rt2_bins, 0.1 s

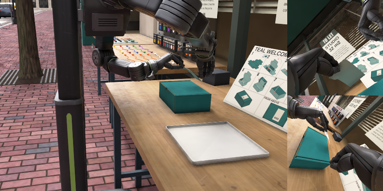R 411 -139 976, 10 18 -98, 46 86 21, 0, tips 12 33 104, 18 40 105, 4 41 105, -10 42 102, -23 44 92. L 377 16 985, 92 4 -38, -38 -1 -93, 0, tips 13 -35 104, 18 -43 106, 4 -43 105, -11 -40 101, -23 -40 91. Base. Camera -23 -1237 1236, 17 94 -29, 98 -18 1

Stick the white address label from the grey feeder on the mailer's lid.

0 129 130 128 128 128 129 255 128 128 128 128 128 128 128 128 128 128 128 128 128 128 128 128 127 126 128 127 127 255 128 128 128 128 128 128 128 128 128 128 128 128 128 128 128 128 128 128
